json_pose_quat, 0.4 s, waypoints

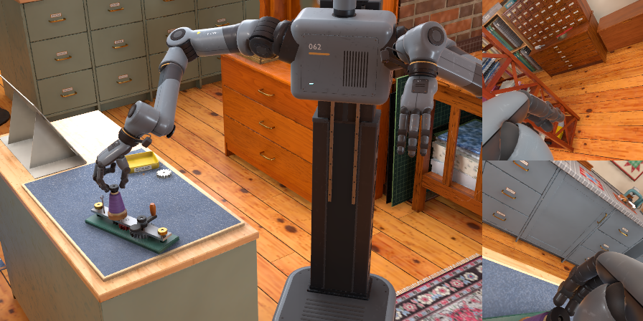R 440 -594 156, 1 1 -100, 52 -86 0, 28, tips 17 24 123, 26 69 124, 6 69 125, -13 40 66. L 566 220 444, 0 1 -100, -100 1 0, 96, tips 17 13 122, 29 -106 123, 6 -107 125, -18 -107 121. Base. Camera 1977 254 1094, -85 -26 -45, -27 96 -3
{"right": {"position": [0.440, -0.594, 0.156], "rotation": [0.003, -0.963, -0.268, -0.004], "gripper": 0.028, "thumb": [0.017, 0.024, 0.123], "index": [0.026, 0.069, 0.124], "middle": [0.006, 0.069, 0.125], "ring": [-0.013, 0.040, 0.066]}, "left": {"position": [0.566, 0.220, 0.444], "rotation": [0.003, -0.704, 0.710, 0.004], "gripper": 0.096, "thumb": [0.017, 0.013, 0.122], "index": [0.029, -0.106, 0.123], "middle": [0.006, -0.107, 0.125], "ring": [-0.018, -0.107, 0.121]}, "base": [0.000, 0.000, 0.000]}

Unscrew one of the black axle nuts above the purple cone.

{"right": {"position": [0.441, -0.595, 0.156], "rotation": [0.002, -0.979, 0.202, -0.003], "gripper": 0.024, "thumb": [0.017, 0.027, 0.124], "index": [0.026, 0.067, 0.125], "middle": [0.006, 0.064, 0.125]}, "left": {"position": [0.566, 0.219, 0.444]}}
